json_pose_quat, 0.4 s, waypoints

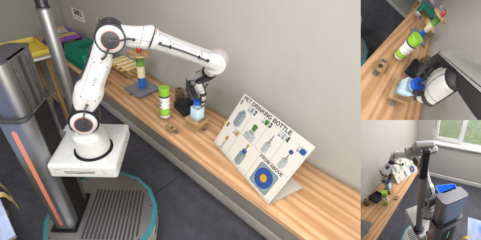R 533 243 163, 14 10 -99, -57 82 0, 41, tips 21 35 177, 34 98 178, 9 96 177, -15 61 80, -31 59 72. Base. Camera 467 -821 838, -2 80 -60, 100 2 0
{"arm": {"position": [0.533, 0.243, 0.163], "rotation": [0.080, -0.297, 0.951, 0.027], "gripper": 0.041, "thumb": [0.021, 0.035, 0.177], "index": [0.034, 0.098, 0.178], "middle": [0.009, 0.096, 0.177], "ring": [-0.015, 0.061, 0.080], "little": [-0.031, 0.059, 0.072]}, "base": [0.000, 0.000, 0.000]}

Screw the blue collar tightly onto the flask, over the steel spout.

{"arm": {"position": [0.535, 0.244, 0.160], "rotation": [0.000, -0.318, 0.948, 0.000], "gripper": 0.038, "thumb": [0.021, 0.038, 0.177], "index": [0.034, 0.094, 0.178], "middle": [0.009, 0.096, 0.178], "ring": [-0.015, 0.057, 0.094], "little": [-0.030, 0.055, 0.085]}}
